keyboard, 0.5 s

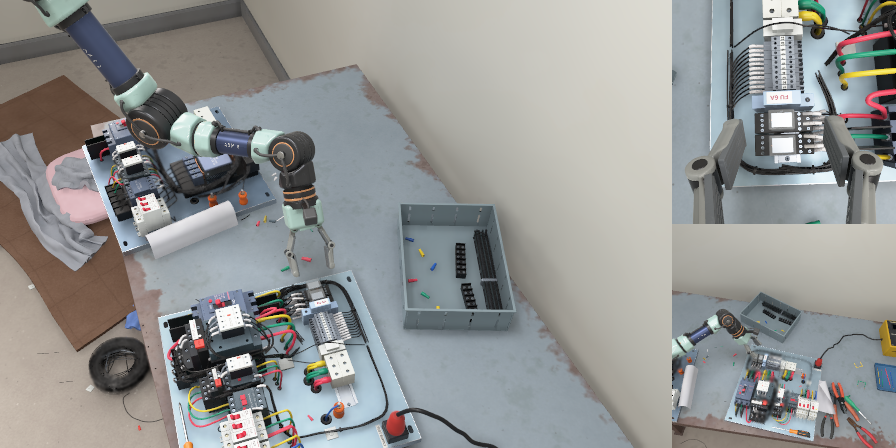R -36 1048 821, 17 80 -57, -96 -1 -29, 60. Base. Camera 1943, 1 75 67, 100 -1 0

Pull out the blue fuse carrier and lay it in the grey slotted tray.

> d9 f37 s29 x3
